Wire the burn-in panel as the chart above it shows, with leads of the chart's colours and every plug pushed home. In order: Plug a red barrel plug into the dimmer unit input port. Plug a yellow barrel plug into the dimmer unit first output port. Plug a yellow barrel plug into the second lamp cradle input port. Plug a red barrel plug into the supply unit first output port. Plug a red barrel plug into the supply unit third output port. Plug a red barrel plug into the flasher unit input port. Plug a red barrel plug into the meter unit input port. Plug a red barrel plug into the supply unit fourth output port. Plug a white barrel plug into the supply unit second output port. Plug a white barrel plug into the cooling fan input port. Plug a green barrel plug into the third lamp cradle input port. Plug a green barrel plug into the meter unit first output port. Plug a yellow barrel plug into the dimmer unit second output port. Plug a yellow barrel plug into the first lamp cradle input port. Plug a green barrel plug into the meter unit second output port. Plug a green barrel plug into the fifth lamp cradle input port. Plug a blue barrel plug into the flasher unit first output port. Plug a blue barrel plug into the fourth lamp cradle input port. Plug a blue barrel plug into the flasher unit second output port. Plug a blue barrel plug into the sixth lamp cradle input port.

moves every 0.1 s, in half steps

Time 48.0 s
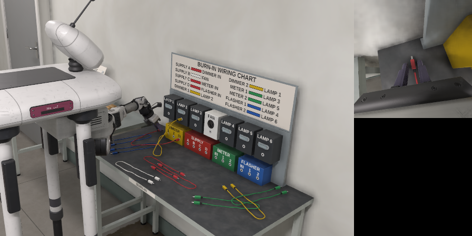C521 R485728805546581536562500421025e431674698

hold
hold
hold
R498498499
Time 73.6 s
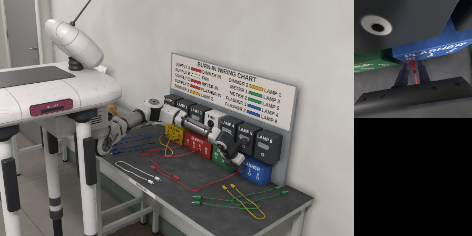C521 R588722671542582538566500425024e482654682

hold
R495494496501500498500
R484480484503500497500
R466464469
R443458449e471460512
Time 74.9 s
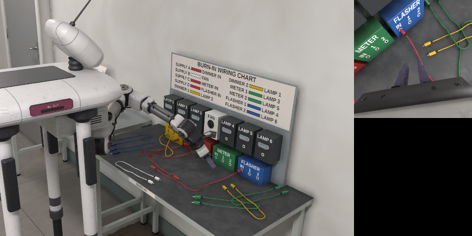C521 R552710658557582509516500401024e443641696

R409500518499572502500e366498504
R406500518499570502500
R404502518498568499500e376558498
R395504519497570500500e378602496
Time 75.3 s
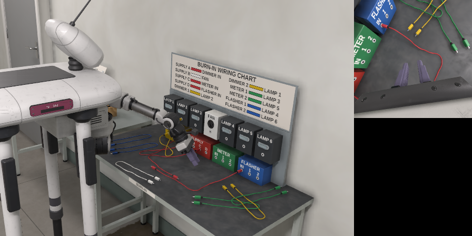C521 R533710661555582483469501405024e416645696

R388510521497572500500e393608488
R395526519497566500500
R413542516498554499500
R443550509497536500500e471546488
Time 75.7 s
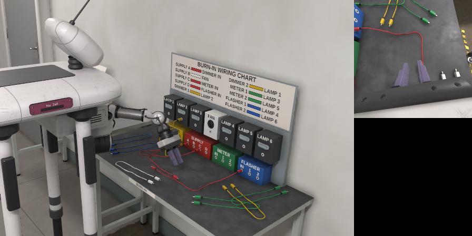C521 R513714665543581461432501427024e398663693

R468544504499520502500
R487526500
hold
R500502500500502500500
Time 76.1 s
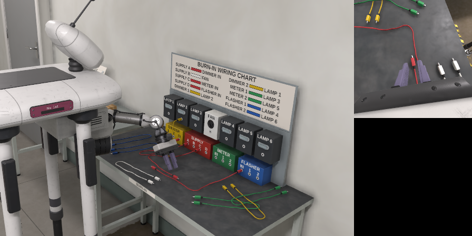C521 R509720665539581457425500433024e397667692

hold
R500500500500500500500
R500500500
hold
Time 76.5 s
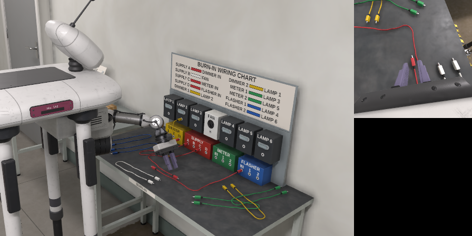C521 R509720665539581457425500434024e397667692

R504510498
R511522493
R512530492
R508530494
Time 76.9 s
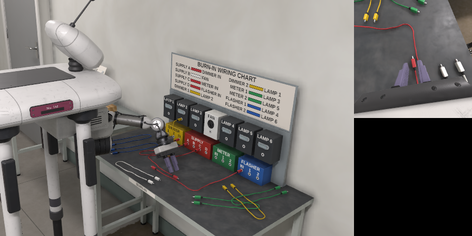C521 R510724664539581456425500434024e398669693

R503524497
R501518498
R500510500
R500504500
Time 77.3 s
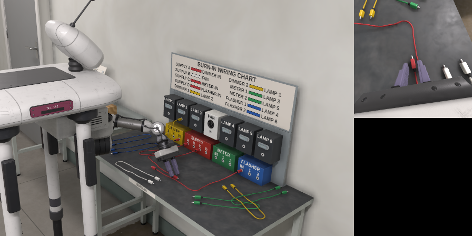C521 R511728663539581456425500434024e399671693

hold
hold
R500500500500500500476
hold
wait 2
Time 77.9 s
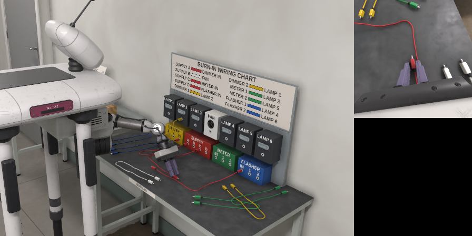C521 R511728663539581457425500434011e399671693

hold
hold
hold
R502486501
R502464501500498500500e502474501
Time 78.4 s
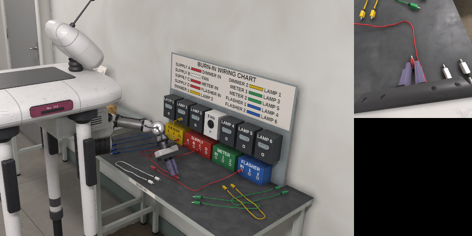C521 R511726664539581457425500433010e399671693

R513440503500488500500e500458503
R529422509500474500500e506444505
R547424516500456500500
R559436523500442500500
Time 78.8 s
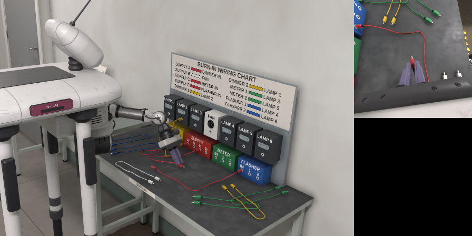C521 R518712666547582466442500419010e400661693

R562458529500434500500
R559474532501432498500e536420501
R554488535501430498500
R547496537501430498500
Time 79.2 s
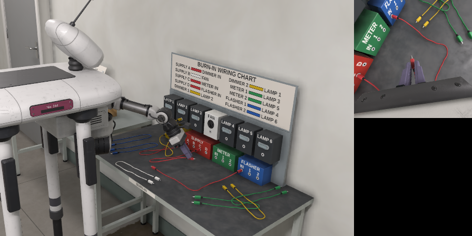C521 R529707673557582491485500401010e407646694

R540504536500430500500
R534510537500432500500
R529518537501430498500
R523528538503430500500
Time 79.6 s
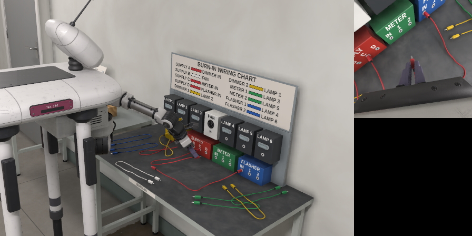C521 R536710680555581518531500405010e418640695

R525540539503432500500
R532548548500436500500e585536511
R544548556500450500500e580534507
R556540558500472500500e568530503
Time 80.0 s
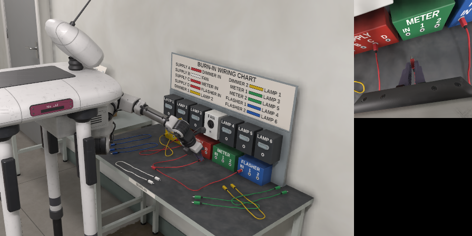C521 R543718690544582538565500424010e434646697

R555526552e550524500
R543516542500498500500e535516498
R528508526
hold
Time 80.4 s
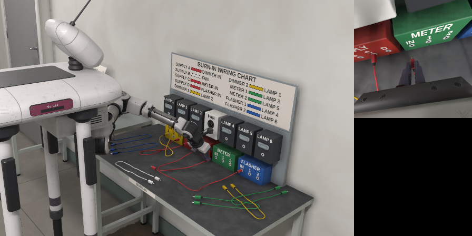C521 R551722697543581539566500425010e442650697

hold
hold
hold
R515498504
R528498510
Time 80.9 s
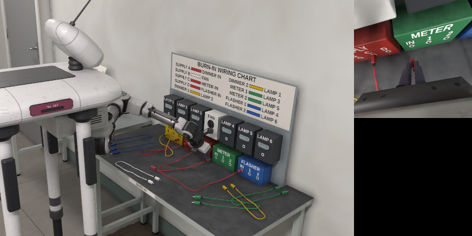C521 R552721697543581539566500425010e443650697

R531498513
R524500515
R520498517
R521498518
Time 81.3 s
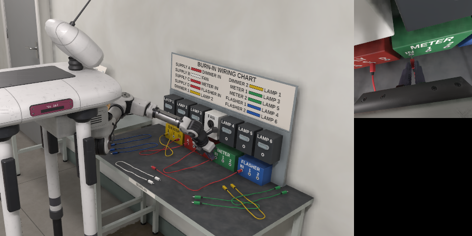C521 R557721700543582538566500425010e447652697

R524500521e519498496
R526500522
R524500521
hold
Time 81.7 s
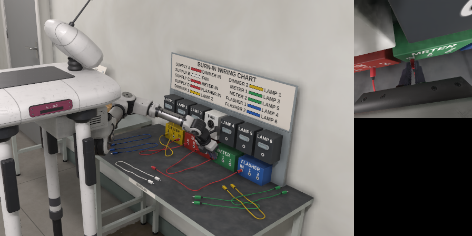C521 R559721702541583537566501425010e450651696

R512500510
R506500505
hold
R506500505
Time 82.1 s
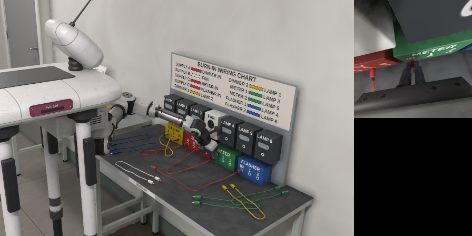C521 R559721703542582538566500425010e449651696

hold
hold
R500502500500500500500
hold
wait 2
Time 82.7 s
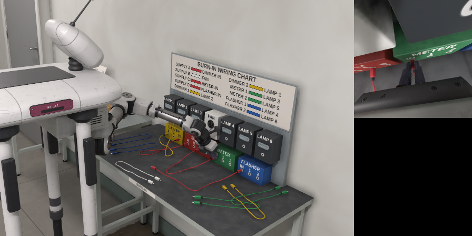C521 R559721703542582538566500425010e449651696

R502502501500500500515
hold
hold
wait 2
R500500500
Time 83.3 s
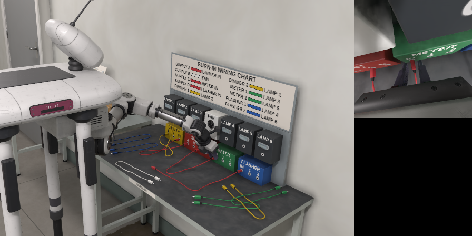C521 R560722703542582538566500425025e449652696

R494492495501500498500
R483478486503500497500
R466464472
R446458452e453466503
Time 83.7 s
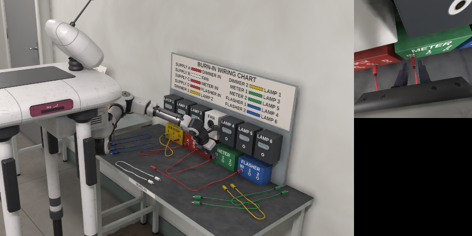C521 R556718700543581539566500425025e446649697

R424458438500496500500e445460500
R406464434500488500500e442458498
R400472447500472500500e454464495
R406484478499452502500e475472495
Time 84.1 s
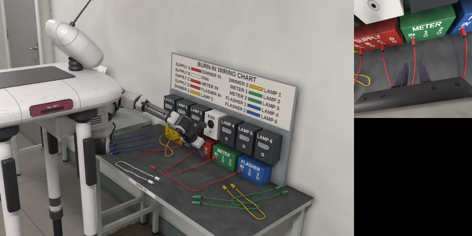C521 R539710688540581543573500431025e435642696

R414492503499436502500e495482496
R417498514500428500500e505488497
R416500510500428500500e508490496
R414500503502428501500
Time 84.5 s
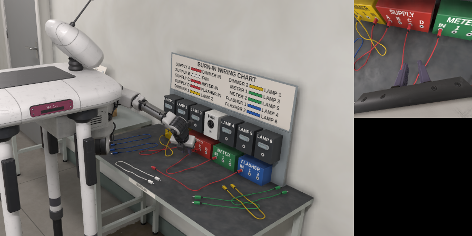C521 R522709689518581555595499470025e434639696

R413500497500426503500
R414500490500426500500e510506501
R415502483500426500500e507506501
R414506475502428501500e511480493
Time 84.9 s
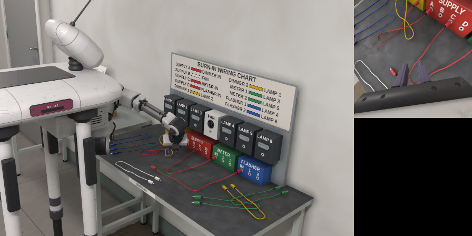C521 R505709687489581557598499520025e435639696

R418516470500430503500e511480493
R427532472500436500500e504494498
R440544475500448500500e506502500
R458548485499464502500e508496499
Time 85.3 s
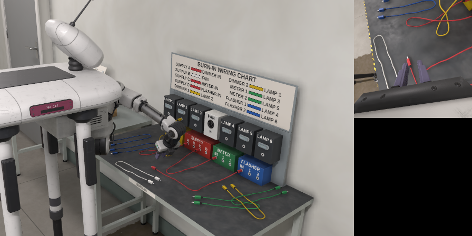C521 R490715681466581547581499559025e436637695

R475536492499478502500e508500499
R488520498
R496508499
hold
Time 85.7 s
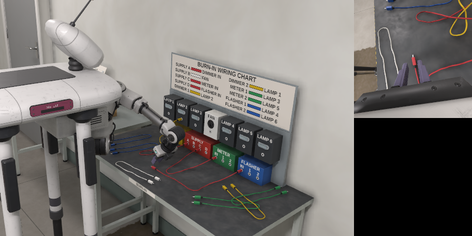C521 R487720680461581543575500566025e437637695

hold
R495518509
R489534517
R489538517
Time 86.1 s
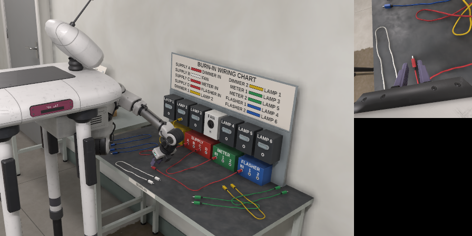C521 R485724682461581543575500566025e436639696

R495530509501500498500
R499522502
R500516500
hold
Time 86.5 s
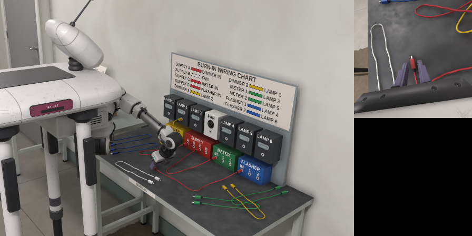C521 R485728683462581544575500566025e436642696

hold
hold
R500500500500500500475
hold
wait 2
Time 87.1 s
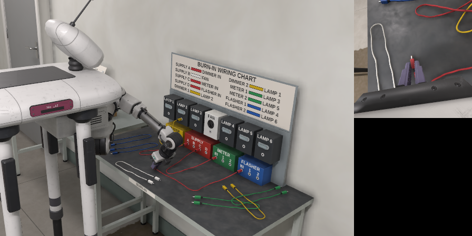C521 R485729683462581544575500566010e436643696

hold
hold
R500488500
R502466501500502500500e496472492
R508440509499512502500
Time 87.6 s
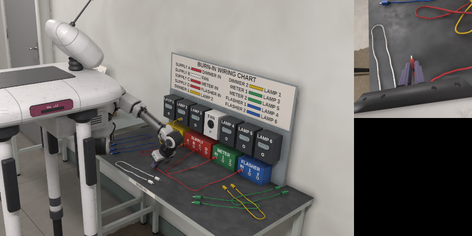C521 R485726683462581544575500566010e436641696

R522422521499526502500
R537420534500542500500
R550432543500556500500
R559452545502566501500e464494499
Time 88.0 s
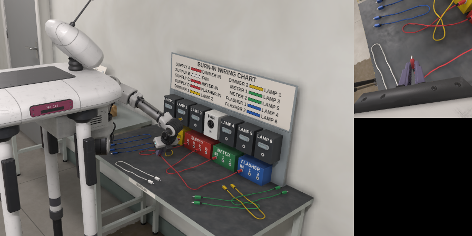C521 R492711689475582552590500544010e430631693

R563472543500570500500e467512501
R567488536500570500500e466518506
R568496531500570500500e465536510
R567502523500570500500e465542510
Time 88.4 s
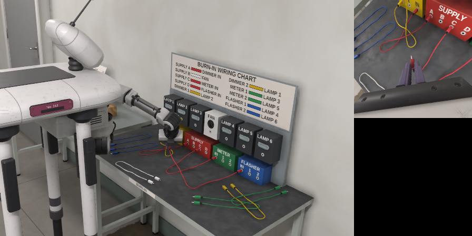C521 R505707696501581558600501497010e424634694

R567506517498570499500e466532506
R565514510498570499500e469524503
R564524505498570499500e473524504
R566540506498566499500e485532506
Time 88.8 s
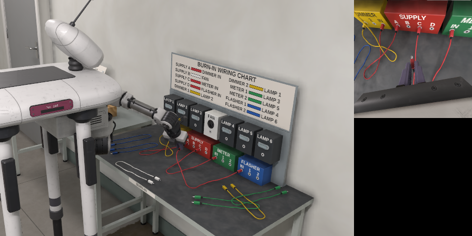C521 R518709699528582551587501451010e418640695

R571554512498562499500e501540508
R574556524498548499500e522542511
R575546542500528500500e539538512
R565532547e546530510
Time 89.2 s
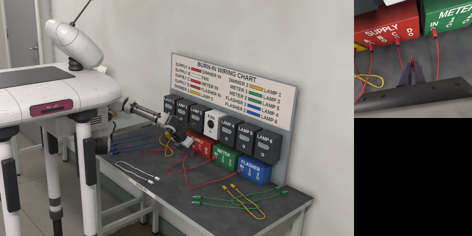C521 R532718704543582539567501425010e422647697

R550522540e542520506
R532512524e526510503
Re512506502
R503502503
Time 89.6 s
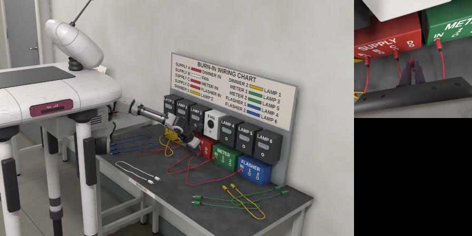C521 R539721710543582539566501425010e428650698

hold
hold
R515500504500500497500
R528500510
